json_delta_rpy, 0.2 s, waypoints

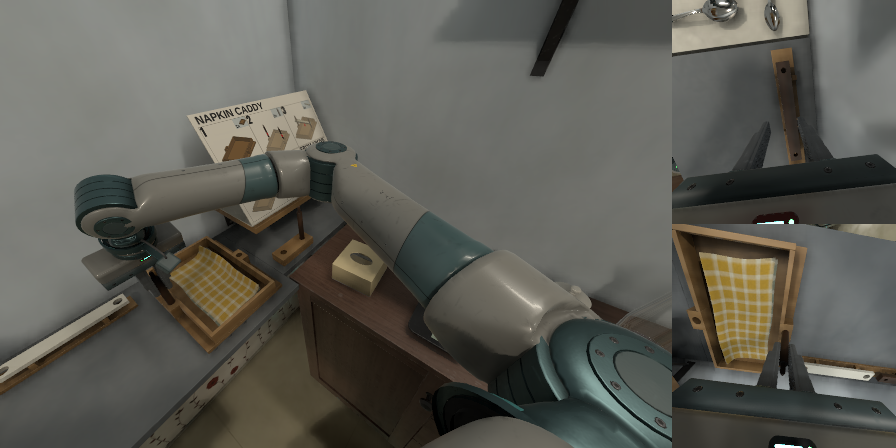R 606 112 102, 32 14 -94, -39 92 0, 15. L 539 526 80, 8 3 -100, 92 38 9, 51. Base. Camera 129 -42 533, 67 -41 -62, -53 -85 0

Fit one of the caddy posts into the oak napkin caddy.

{"right": {"position": {"x": -2.8, "y": -0.7, "z": 2.0}, "rotation": {"roll": -0.1, "pitch": 0.2, "yaw": 0.0}, "grip": 0.19}, "left": {"position": {"x": 0.2, "y": -0.4, "z": -0.6}, "rotation": {"roll": -0.2, "pitch": 0.0, "yaw": 0.1}}, "base": {"forward": 0.4, "left": -0.8, "turn_left": 0.0}}
